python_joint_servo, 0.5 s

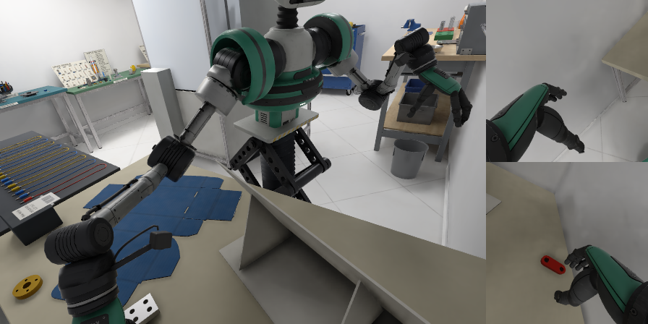R joints -5 50 48 74 54 -71 -21, 343 -721 894, -1 1 -100, 92 -39 -2, 60, tips 15 10 125, 21 84 126, 4 84 125, -12 85 122, -27 86 109. L joints 31 33 -20 136 27 -110 39, 424 166 1016, 0 0 -100, -100 0 0, 96, tips 15 12 123, 21 -106 124, 4 -106 125, -12 -107 122, -28 -104 102. Torso joints 282. Base. Camera 588 -668 1333, -68 53 -51, 66 74 -11
right.servo_j([-0.087, 0.865, 0.841, 1.297, 0.936, -1.242, -0.372])
right.gripper.move(0.060)
right.move_thumb(0.015, 0.010, 0.125)
right.move_index(0.021, 0.084, 0.126)
right.move_middle(0.004, 0.084, 0.125)
right.move_ring(-0.012, 0.085, 0.122)
right.move_little(-0.027, 0.086, 0.109)
left.servo_j([0.535, 0.572, -0.356, 2.376, 0.475, -1.919, 0.683])
left.gripper.move(0.096)
left.move_thumb(0.015, 0.012, 0.123)
left.move_index(0.021, -0.106, 0.124)
left.move_middle(0.004, -0.106, 0.125)
left.move_ring(-0.012, -0.107, 0.122)
left.move_little(-0.028, -0.104, 0.102)
torso.move(0.282)
base.move(0.000, 0.000, 0.000)

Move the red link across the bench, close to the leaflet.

right.servo_j([0.144, 0.947, 0.592, 1.080, 0.950, -1.140, -0.407])
right.move_middle(0.004, 0.085, 0.125)
left.servo_j([0.535, 0.572, -0.356, 2.376, 0.476, -1.919, 0.683])
